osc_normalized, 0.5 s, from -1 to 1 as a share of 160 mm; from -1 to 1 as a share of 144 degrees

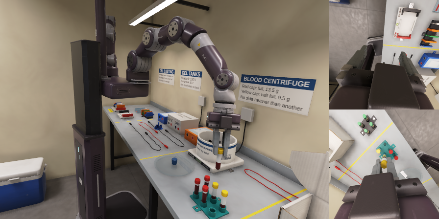R 25 -721 214, -15 -13 -98, -69 72 1, 18. L 190 432 296, 0 0 -100, 94 -34 0, 94. Base. Camera -461 -993 464, 65 73 -23, 76 -65 5

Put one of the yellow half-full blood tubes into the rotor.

[0.619, 0.379, 0.031, 0.053, -0.027, 0.093, 0.71, 0.002, 0.001, -0.001, 0.000, 0.000, 0.000, -1.00, 0.000, 0.000, 0.000]
